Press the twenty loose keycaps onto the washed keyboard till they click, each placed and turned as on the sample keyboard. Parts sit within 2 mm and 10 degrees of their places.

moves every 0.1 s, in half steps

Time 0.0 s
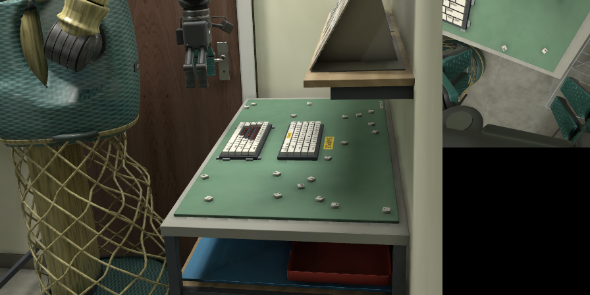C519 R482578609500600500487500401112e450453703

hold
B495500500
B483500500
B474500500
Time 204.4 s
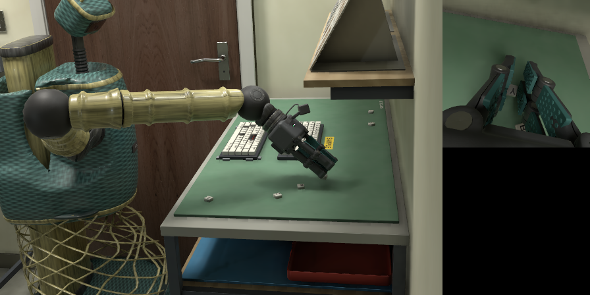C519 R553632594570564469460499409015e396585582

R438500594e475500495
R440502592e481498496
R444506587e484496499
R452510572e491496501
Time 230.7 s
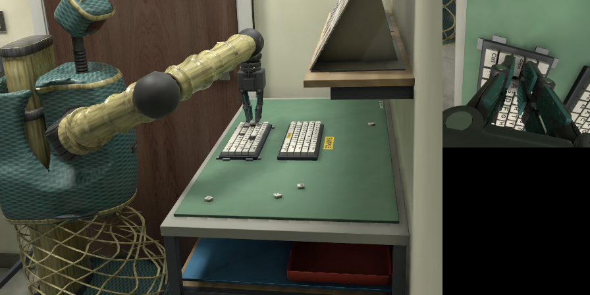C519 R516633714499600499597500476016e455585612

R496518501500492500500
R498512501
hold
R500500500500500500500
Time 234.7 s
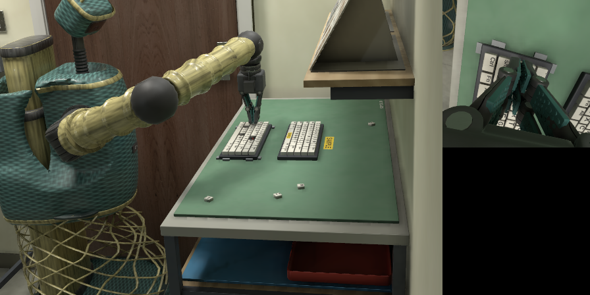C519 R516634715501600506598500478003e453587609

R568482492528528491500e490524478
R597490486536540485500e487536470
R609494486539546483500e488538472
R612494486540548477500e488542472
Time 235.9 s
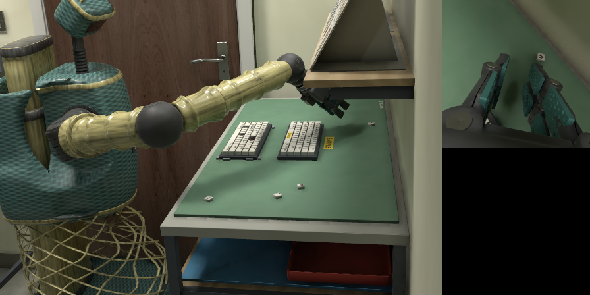C519 R581630707565567536549500413030e457602606

R605506498e557512551
R593514497e548516545
R564514497e534514532
R537510501
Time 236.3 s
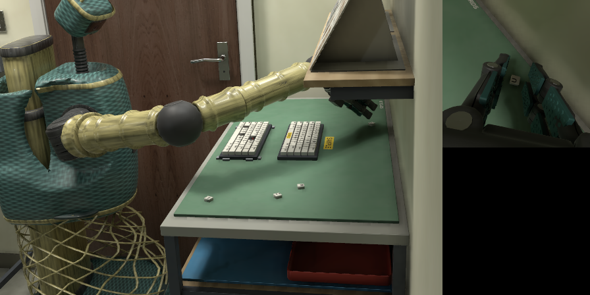C519 R603632706566566536548500412030e467605615

hold
R504500502
hold
R500500500
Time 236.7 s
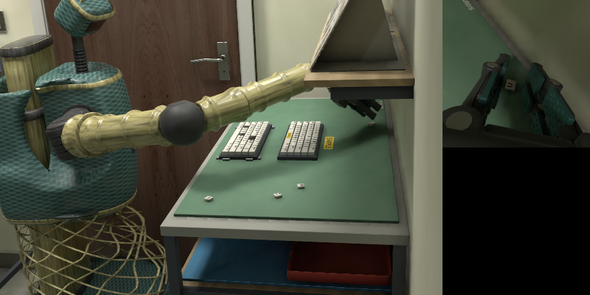C519 R605632706567565536548499412030e468605616

R501502502
R506506505
R513514508500502500500
R517520510
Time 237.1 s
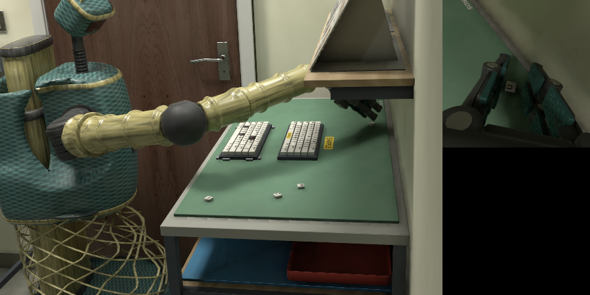C519 R606633707567565536548499412030e469606618

R514522510
R506516505
R501510502
hold
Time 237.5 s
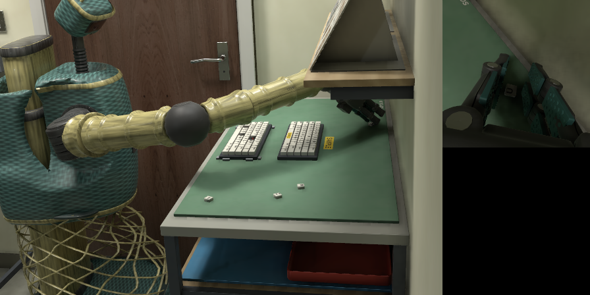C519 R608637708567565535547499412030e471607619

hold
R501500502500500500481
hold
hold
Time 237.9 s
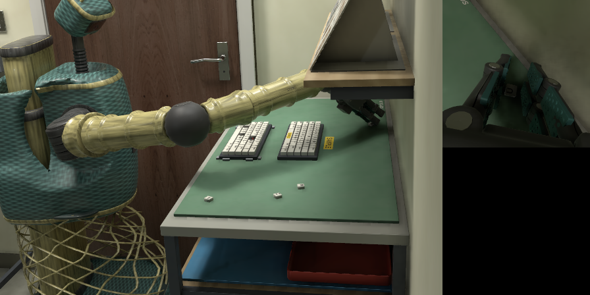C519 R608638708567565535547499412018e471607619

hold
hold
hold
R500500500500500500494
hold
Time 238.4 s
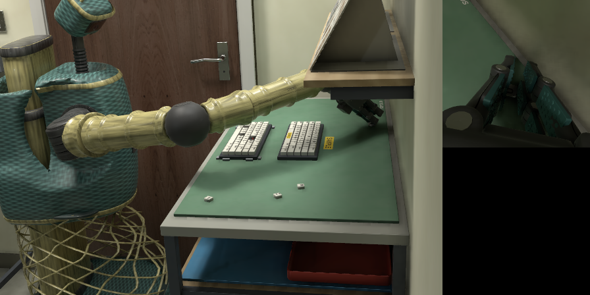C519 R608638708567565535547499412015e471607619

hold
R497486499500502500500
R492468498500506500500e494486499
R468452493500522500500e479460490
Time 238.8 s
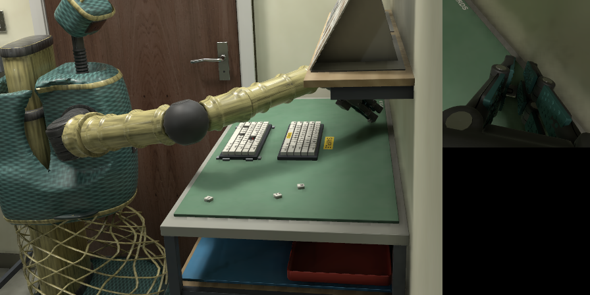C519 R607634707568565533543500410015e470605619

R444450485500542500500e468442486
R422450478498556501500e464444483
R410460475498564501500e469448490
R403472472498568501500e473444499
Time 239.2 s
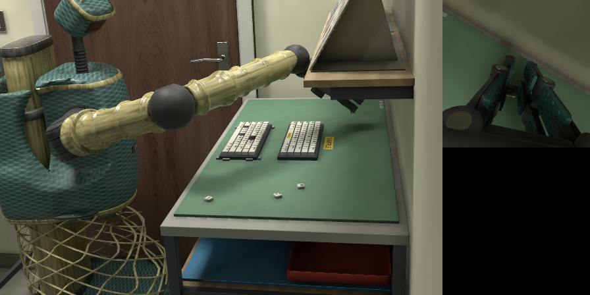C519 R592625703576565506509499400015e463594615

R395482471498572501500e482444510
R389492470499576503500e492448520
R389498470499578503500e499450530
R389502470499578503500e505454535
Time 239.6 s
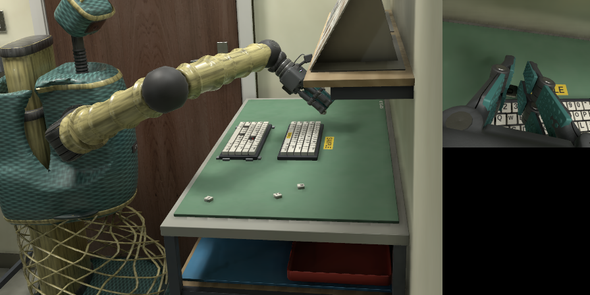C519 R566622695566564462450500413015e459583618

R387500471498578504500e506450540
R387500471498576504500e490416553
R389502472498576504500e472384568
R386500472499578503500e460372579
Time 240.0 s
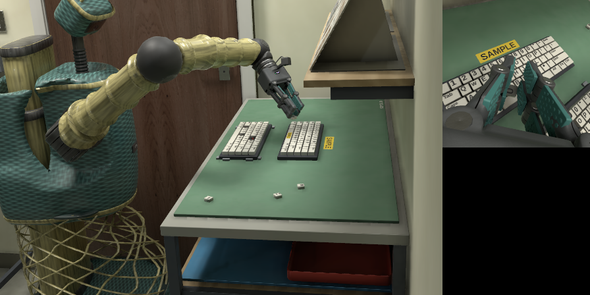C519 R545622690541564435415500447015e456566628

R386506472499578503500e453376583
R390516471501576504500e453392583
R395524475501574504500e458410580
R416528480501562502500e467434569
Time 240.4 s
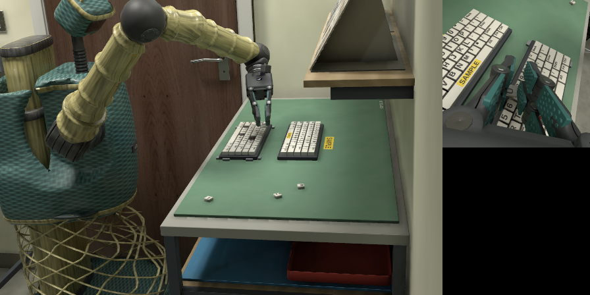C519 R521625683501563422400500499015e447543645

R442530486501544502500e481456554
R467528494501526502500e491474540
R487524499501512502500e499484530
R497516499e498488526
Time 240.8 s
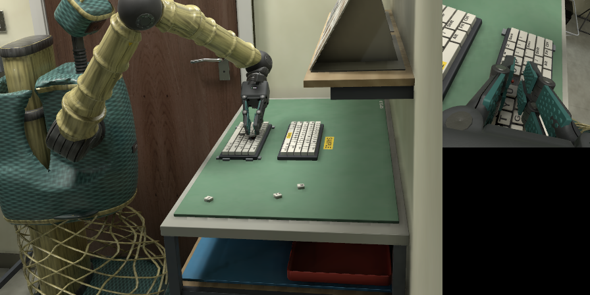C519 R513631681483563424402499521015e444536654

R501510502e494486523
Re496490515
hold
hold
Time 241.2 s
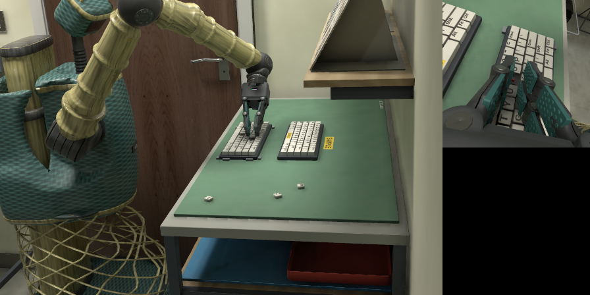C519 R513632681483563424402499521015e444534657

R500500500500498500500e494492509
R499500498e490486517
R499500498500498500500e492490513
hold
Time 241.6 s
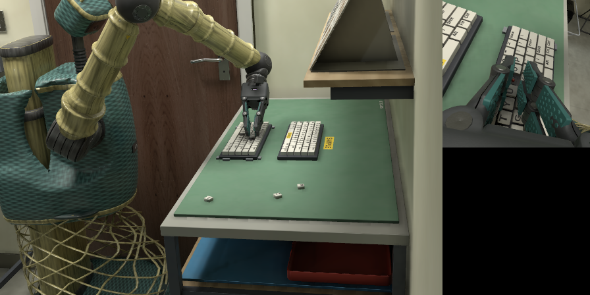C519 R513632681484563424402499520015e442533660

hold
R500500500500502500500e498494511
Re495488521
hold
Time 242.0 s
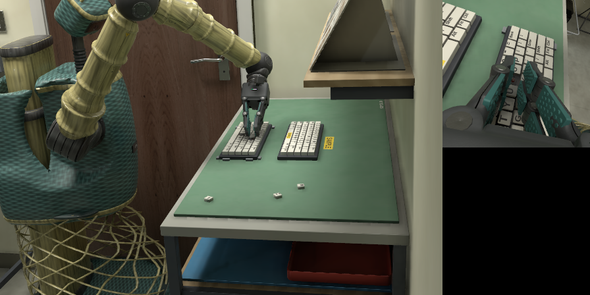C519 R513632681483563425402499521015e442531662

hold
hold
R500500500500500500510
hold
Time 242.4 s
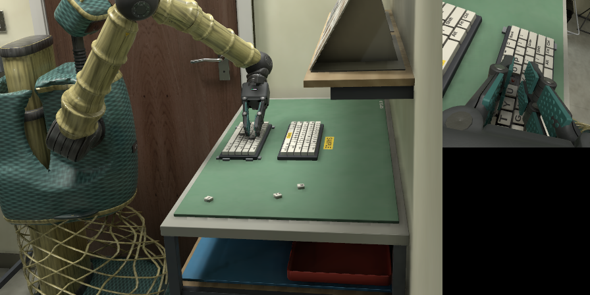C519 R513632681483564425402499521025e442531662

R500500500500500500504
hold
R500498500502500499500
R499492498503500498500
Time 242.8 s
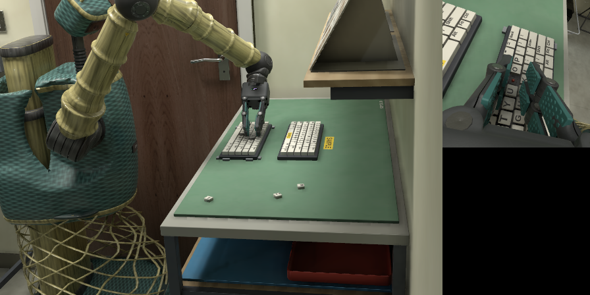C519 R513632681483564425402499521022e441531662

R498488497517500496500
R497490492539500493500e456512409
R497498485555500489500
R498506482561500487500e434530373
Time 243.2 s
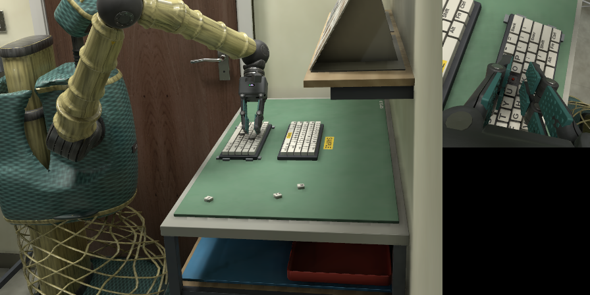C519 R512631678488585448402499521022e433533646

R498508489563500489500e436542372
R497510492560500488500e441562366
R498514489554502490504e450570379
R498512494539502493500e465556417
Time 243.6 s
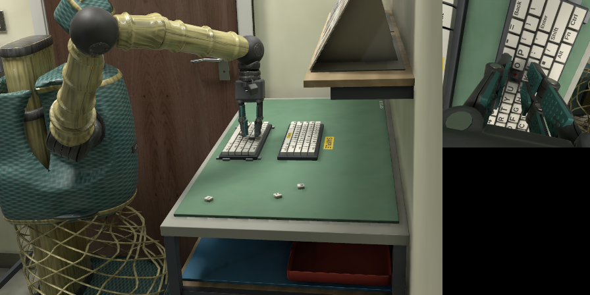C519 R512633676496599486402499521026e420545619

R500504500521500495500e481534455
R499500503
R500500500503500501500
R500502500
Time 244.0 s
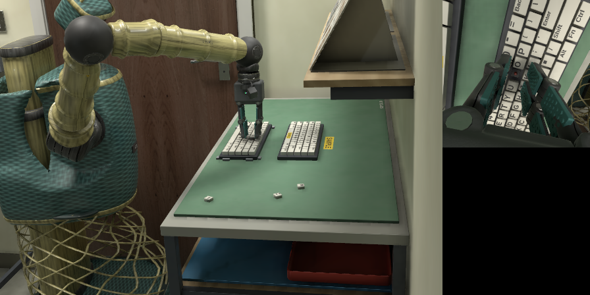C519 R512634677498600493402499521026e418549613

hold
hold
hold
R500500500500500500474
hold
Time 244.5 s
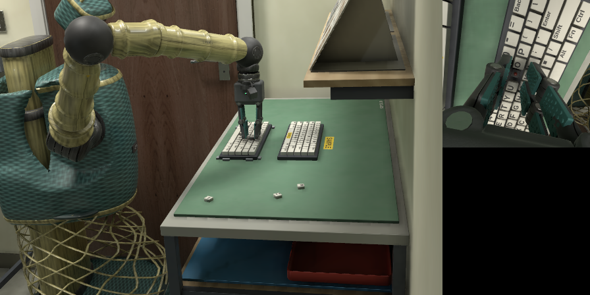C519 R512634677497600493402499521024e418549613

hold
hold
R501502502
R498508501
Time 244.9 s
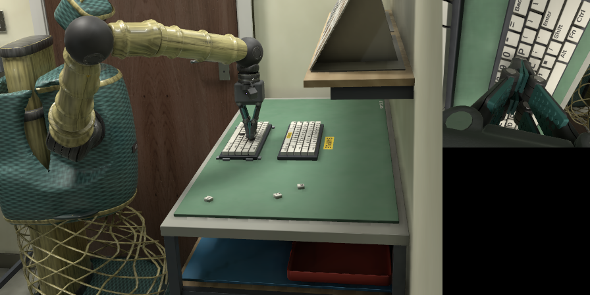C519 R512634677497600493402499521000e418549613

R498514501
R500520500
R501522502
R500532500
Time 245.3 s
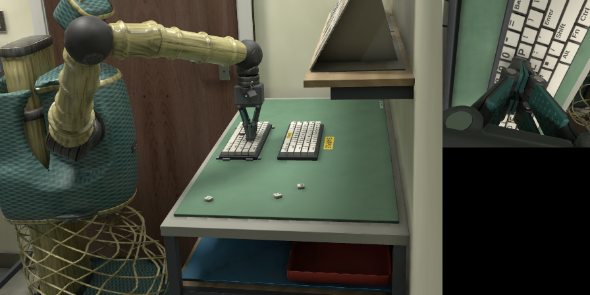C519 R512636677498600493402500521000e418549613

R500536500
hold
hold
R500504500e506498505
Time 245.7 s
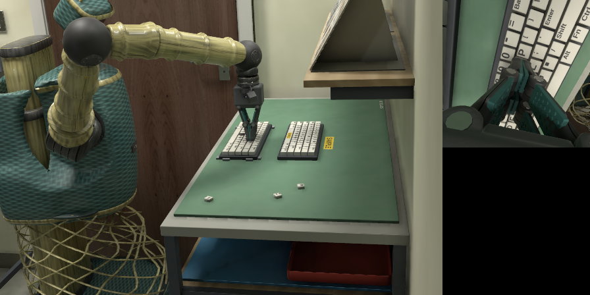C519 R512636677499600495402500521000e417550612

R501474497495498503524e498490508
R504452485494490502500e491490504
R510444469494478499500e487500492
R523458438494462499500e489518476
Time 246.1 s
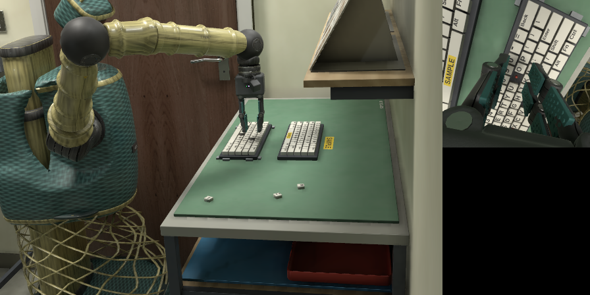C519 R513628673498600492401499513030e416550612

R535474410493448500500e489534464
R539486395493438500500e489544456
R540494392493436500500e490548454
R540498392493436497500e488550455
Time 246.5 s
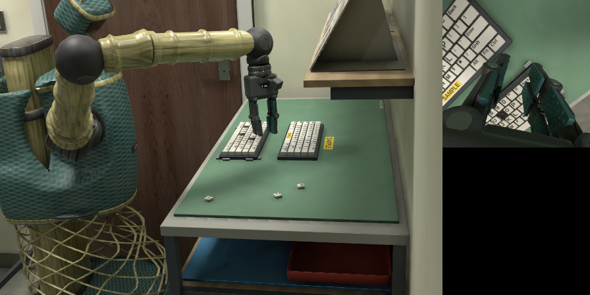C519 R522624649503599488407499464030e413559603

R540500392492436496500e486550459
R540500392492436496500e486550461
R541498394494436495500e487548463
R539498395494436495500e485548464
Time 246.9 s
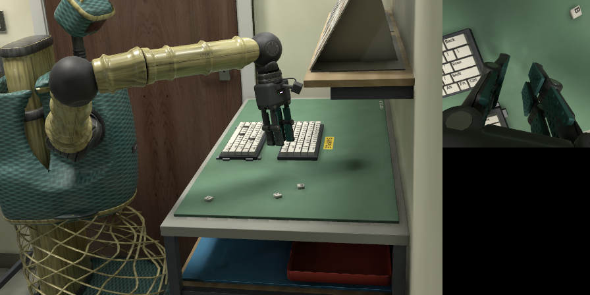C519 R529624629511599488429499429030e410569594

R538502396494436492500e486548466
R536510397494436492500e487550467
R536520400497438492500e492552471
R533530407497440492500e493552473
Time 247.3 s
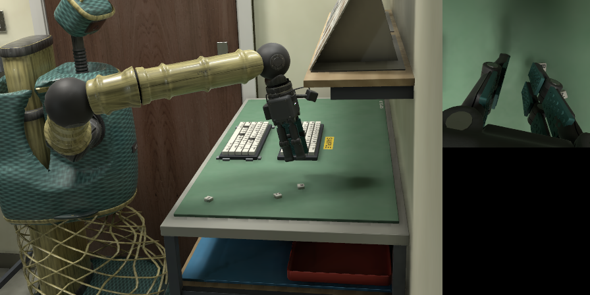C519 R538627604520598495475500403030e408580587

R528536420497446492500e496550476
R517528444498462494500e497534485
R510518469499478496500
R505506489498490497500
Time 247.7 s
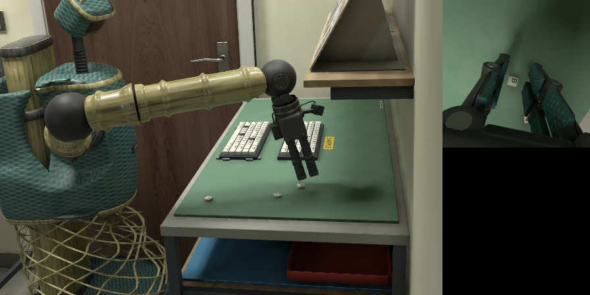C519 R541633593524597500500500400030e408588584

hold
R499498503
R498498501500500500500
hold
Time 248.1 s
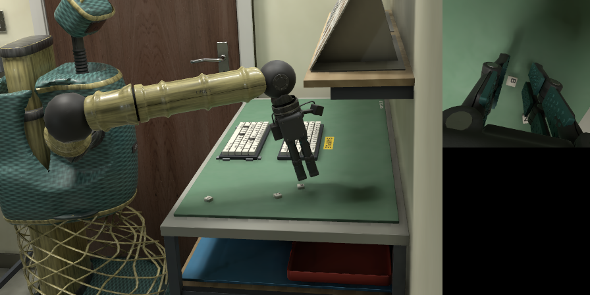C519 R541633593525597500501500400030e407588584

R501500502
R502506503
R504516502
R506522501
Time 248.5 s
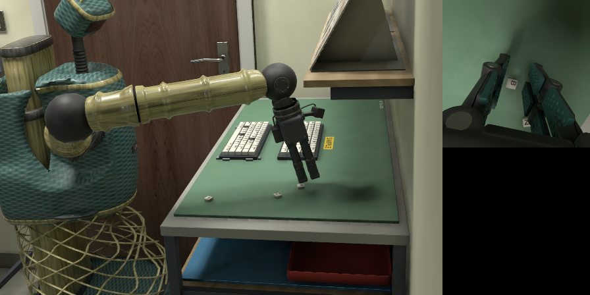C519 R542635593525597500501500400030e408588584

R506524501
R501520502
R499512503
hold
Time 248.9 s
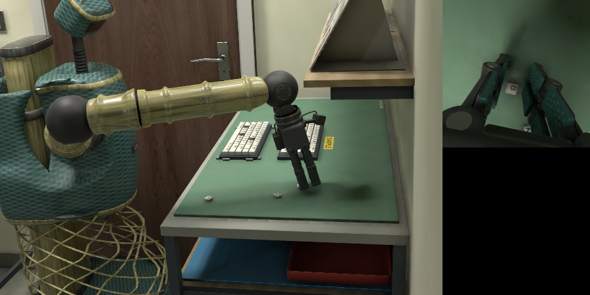C519 R542639593525597500501500400030e408589583

hold
R500498500500500500481
hold
hold
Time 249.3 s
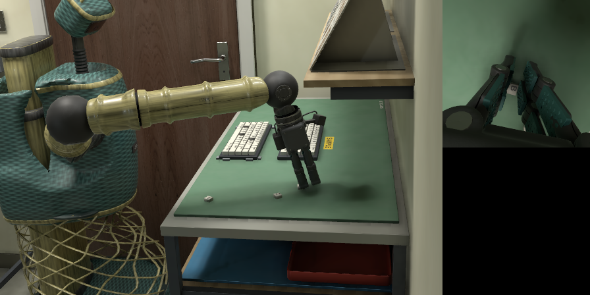C519 R542639593525597500501500400016e408589583

R499498503
hold
R499498503500500500494
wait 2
R499484503
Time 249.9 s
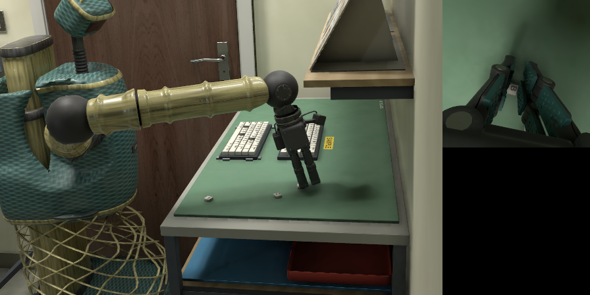C519 R542639593525597500501500400015e408589583

R497466507500496500500
R490452531500488500500e497490502
R481448557500478500500e493492500
R472450583498468501500e488488501
